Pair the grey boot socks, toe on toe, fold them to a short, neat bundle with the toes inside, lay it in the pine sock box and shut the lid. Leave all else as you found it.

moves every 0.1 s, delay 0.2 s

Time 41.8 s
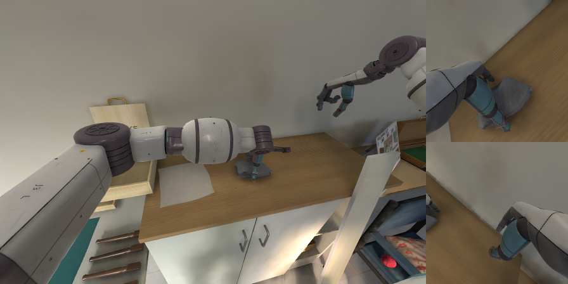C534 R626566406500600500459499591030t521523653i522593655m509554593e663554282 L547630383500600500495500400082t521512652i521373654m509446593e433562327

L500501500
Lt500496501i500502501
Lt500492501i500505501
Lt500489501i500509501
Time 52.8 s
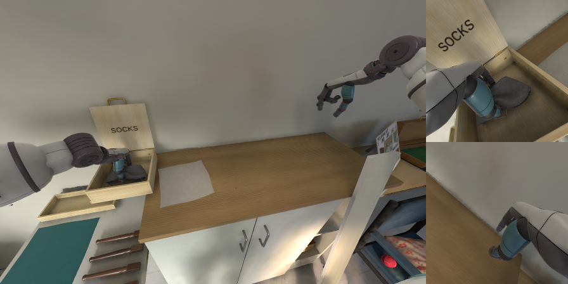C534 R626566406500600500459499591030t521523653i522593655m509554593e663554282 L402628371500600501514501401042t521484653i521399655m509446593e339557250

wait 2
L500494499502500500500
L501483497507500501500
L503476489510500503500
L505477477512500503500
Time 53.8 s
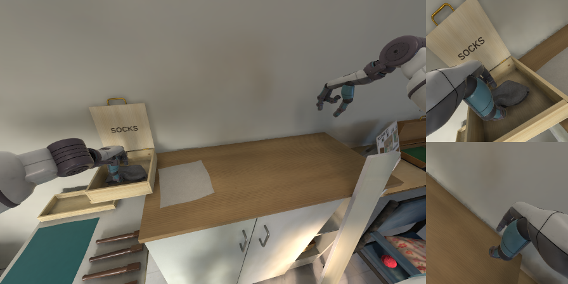C534 R626566406499600500459499591030t521523653i522593655m509554593e663554282 L405617361495598519513520403042t521485653i521399654m509446593e335556238

L503493488500500500500t500495500i500504500
L501481497501500500500t500492500i500507500
L498465506503500500500t500489500i500510500
L497455511504499501500t500489500i501510500
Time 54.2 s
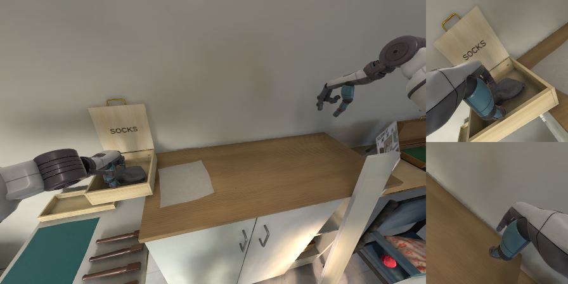C534 R626566406499600500459500591030t521523653i522593655m509554593e663554282 L406616355495598520513521403038t521482653i521401654m509446593e334555233

L497451514504499501500t500490500i501511500e501485506
L497451516504499501500t500491499i501511500e501484508
L496451518505499501500t501493498i501508499m500500498e502486509
L496454518506498501500t501501500i500499500m499500500e502489510
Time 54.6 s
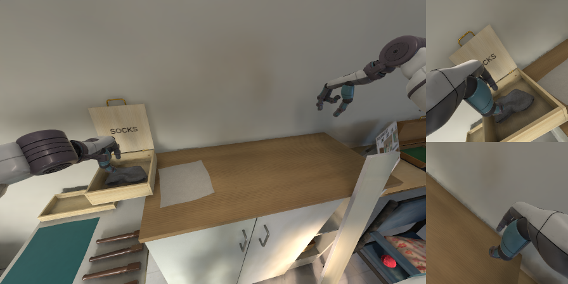C534 R626566406500600500459499591030t521523653i522593655m509554593e663554282 L405594362494596527514527405016t521467653i523416655m509446593e334549235

L496452519507497501500t500500501i500500501e503488511
L496453519507498500500t501493498i501509498m500500499e504489512
L495452520507498500500t502477493i504525492m500500496e504488512
L495455520506498501500t499500500i500501500m500500501e504489513
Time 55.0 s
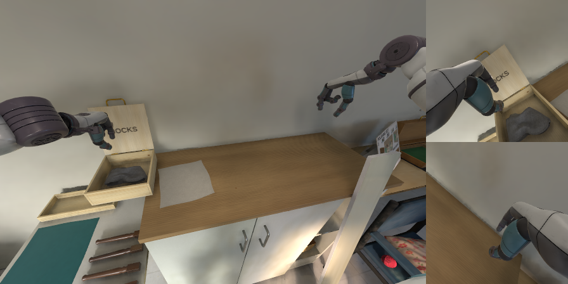C534 R626566406500600500459500591030t521523653i522593655m509554593e663554282 L403577369492594534516535408014t521466653i523417655m508446593e335544239

L495453522507497501500t500496500i500502500m500500499e505488515
L495455523507497501500t499512504i498486504m500500502
L494462528506498500500m500500501
L491469536505499500500
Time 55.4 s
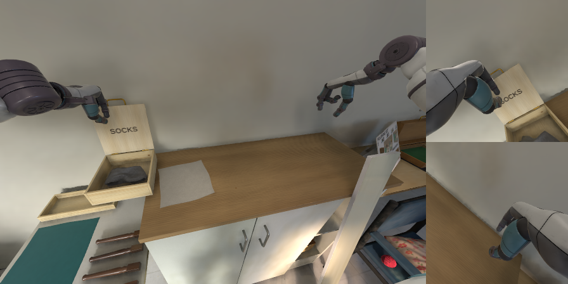C534 R626566406500600500459499591030t521523653i522593655m509554593e663554282 L401557378490590542519543412000t522457651i524428653m508445591e337539245

L491481539503499500500
L491494536e509496522
L494501526
L497501512
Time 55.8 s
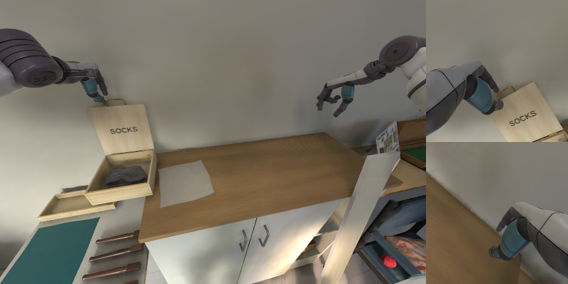C534 R626566406500600500459500591030t521523653i522593655m509554593e663554282 L397545393489588546521547414011t521464653i523420655m508446593e341537255

hold
hold
hold
hold
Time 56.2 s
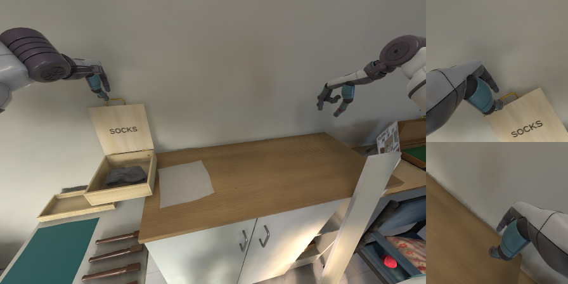C534 R626566406500600500459499591030t521523653i522593655m509554593e663554282 L396546397489588547521548415011t521464653i523420655m508446593e342537256

hold
L500502502
hold
hold
